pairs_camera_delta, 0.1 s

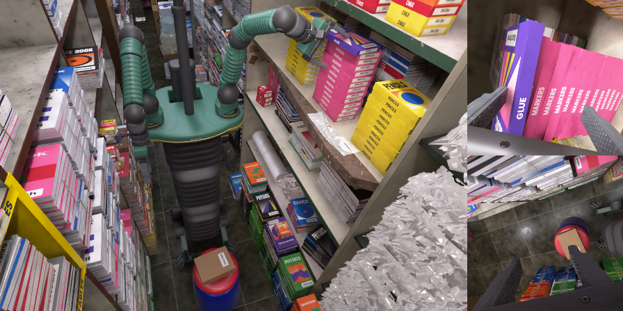R -349 78 1103, 2 87 50, -20 -49 85, 69. L 360 -376 977, 80 14 59, -48 74 47, 109. Base. Camera 2130, 3 -71 -71

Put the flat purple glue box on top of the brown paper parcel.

R: position x=+0 y=+0 z=+0 rotation rx=+0.0 ry=+0.0 rz=+0.0 | L: position x=-4 y=+2 z=-1 rotation rx=+0.0 ry=-0.1 rz=+0.1 grip=-1 | base forward=+0 left=+0 turn_left=+0.0
